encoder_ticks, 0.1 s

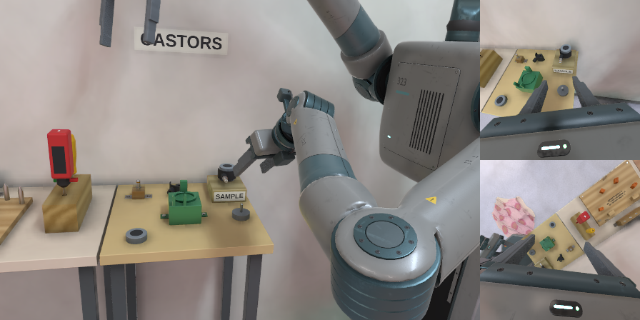R joints 135 -13 144 56 48 89 -65, 738 -202 429, 10 24 -97, 71 -70 -10, 128. L joints 68 24 -74 133 55 -65 -150, 454 -123 148, 19 -72 -66, -97 -25 0, 65. Torso joints 655. Base. Camera 683 663 437, -23 -92 -31, -97 23 6
3589,1901,3681,2681,2597,3065,1306,128,2816,2319,1202,3557,2672,1303,343,65,655,0,0,2048

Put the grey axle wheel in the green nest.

3589,1901,3681,2680,2597,3066,1306,128,2802,2290,1154,3466,2709,1360,226,65,654,0,0,2048
